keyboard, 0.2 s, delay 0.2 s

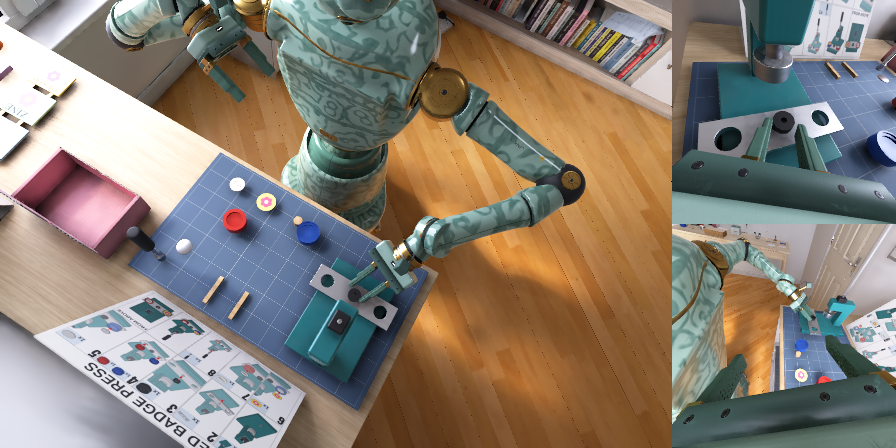R -112 675 555, 70 48 -53, -39 -36 -85, 110. L 124 920 190, -71 55 -45, -54 -1 84, 32. Base. Camera 1815, 7 93 35, 100 -8 0

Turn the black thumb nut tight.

L> d3 r1 s9 x1
